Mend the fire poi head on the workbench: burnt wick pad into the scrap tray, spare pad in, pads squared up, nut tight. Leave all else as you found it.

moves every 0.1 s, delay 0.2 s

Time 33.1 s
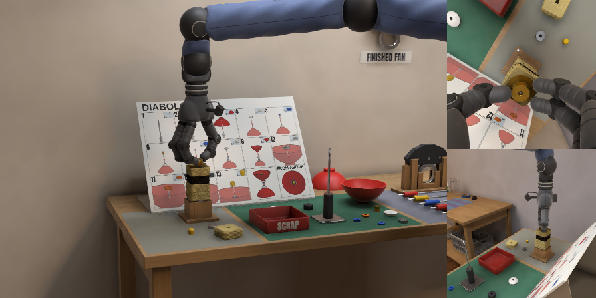C511 R483586674500600499429499430028t500474659i515525660m485524660e590486677

R500498498501549500500i500495500m500495500e496504496
R500499498500548501500e497503498
R500499499500549501500i500495500m500495500e499503499
R501499499500549500500i500495500m500495500e497503497
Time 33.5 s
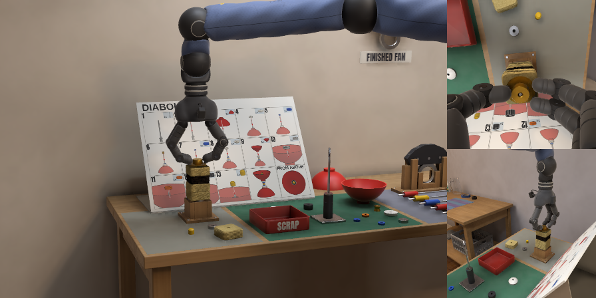C511 R483586674500600500400500494026t500474659i515523660m485522660e590488677

R501499498500548500500i500495500m500495500e497504497
R500499498500533500500i500495500m500495500
R501499498500515500500i500495500m500501500
Ri500495500
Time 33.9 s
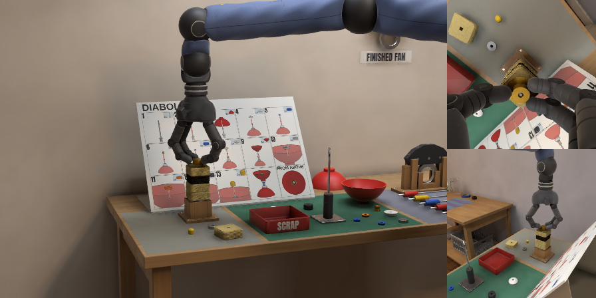C511 R483586674500600500419500559020t500474659i515517660m485517660e590488677

Ri500495500
Rt500504499i500499499m500497499
R500499499500499500500t500506498i500499498m500495498
R500499499500485500500e497491495
